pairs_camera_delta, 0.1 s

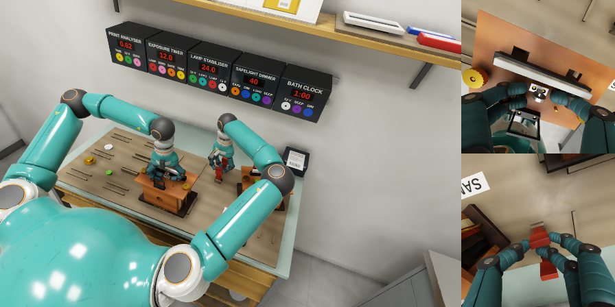R -41 61 1003, -13 72 68, -83 -45 32, 16, tips 0 -20 145, 12 24 147, -12 3 144. L -235 96 871, -14 72 68, 99 12 7, 31, tips 0 25 130, 12 -23 130, -12 -23 130. Base. Camera 823, 13 -72 -68

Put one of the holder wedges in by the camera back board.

R: position x=+2 y=-21 z=-19 rotation rx=+0.1 ry=+0.0 rz=+0.0 grip=-16 thumb thumb_x=+0 thumb_y=+7 thumb_z=-3 index index_x=+0 index_y=-11 index_z=-3 middle middle_x=+0 middle_y=-3 middle_z=-2 | L: position x=+0 y=-21 z=-17 rotation rx=+0.0 ry=-0.1 rz=+0.0 grip=+1 thumb thumb_x=+0 thumb_y=+0 thumb_z=-1 index index_x=+0 index_y=+0 index_z=+0 middle middle_x=+0 middle_y=+1 middle_z=+0
